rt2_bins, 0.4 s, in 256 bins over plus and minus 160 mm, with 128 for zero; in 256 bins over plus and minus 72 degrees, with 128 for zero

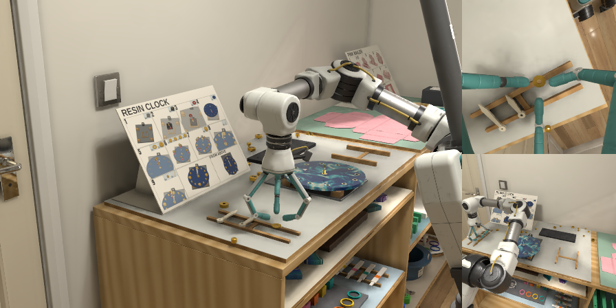R 447 223 851, 1 0 -100, -55 83 0, 35, tips 0 -24 167, 21 12 167, -21 12 167. Base. Camera -227 1236 1418, 60 -74 -30, -78 -63 0

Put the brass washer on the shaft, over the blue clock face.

0 128 127 114 128 128 128 204 128 128 128 128 128 128 128 128 128 128 128 128
